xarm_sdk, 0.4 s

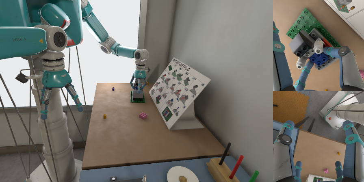R 272 -200 203, 0 1 -100, 0 100 1, 126, tips 0 -73 123, 72 0 123, 0 72 123, -72 0 123. L 408 320 76, -3 -1 -100, 95 30 -3, 35, tips 0 23 122, 99 0 106, 0 -25 122, -98 0 107. Base. Camera 624 -567 478, -22 88 -42, 96 27 6
right.set_servo_cartesian([272.2, -200.4, 202.7, 179.5, 0.0, 180.0])
right.set_gripper_position(850)
right.move_thumb(0.0, -72.6, 123.2)
right.move_index(72.4, 0.0, 123.3)
right.move_middle(0.0, 72.4, 123.3)
right.move_ring(-72.4, 0.0, 123.3)
left.set_servo_cartesian([408.4, 319.6, 76.2, -178.3, 0.2, 107.5])
left.set_gripper_position(237)
left.move_thumb(0.0, 23.4, 121.7)
left.move_index(98.5, 0.0, 106.4)
left.move_middle(0.0, -25.1, 122.4)
left.move_ring(-97.6, 0.0, 106.7)
base.move(0.0, 0.0, 0.0)

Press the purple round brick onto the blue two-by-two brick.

left.set_servo_cartesian([391.2, 325.0, 126.7, -178.3, 0.2, 120.5])
left.set_gripper_position(254)
left.move_thumb(0.0, 25.0, 122.3)
left.move_index(96.4, 0.0, 108.5)
left.move_middle(0.0, -26.1, 123.5)
left.move_ring(-96.6, 0.0, 107.7)
base.move(-0.1, 0.0, 0.0)
